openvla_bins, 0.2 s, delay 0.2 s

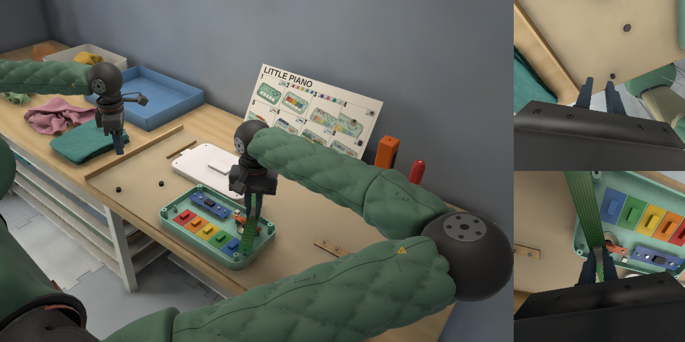R -9 98 1065, -1 81 59, -99 -10 12, 13. L -391 -67 1220, -1 81 59, 21 58 -79, 24. Camera 802, 1 -81 -59

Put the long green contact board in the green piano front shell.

115 128 128 128 104 110 0 128 128 128 128 128 128 54
